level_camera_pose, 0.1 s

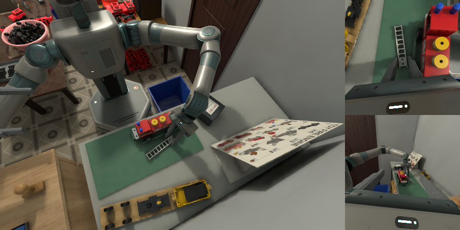R -432 461 227, 98 13 17, 17 3 -98, 128. L 47 730 227, -32 91 -27, -63 0 77, 37. Base. Camera 1556, 7 90 44, 100 -8 0
R392615307598513517517503402128 L512682307468591473437500577037 B500500500

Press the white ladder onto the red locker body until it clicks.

L511683307468591473437500577037
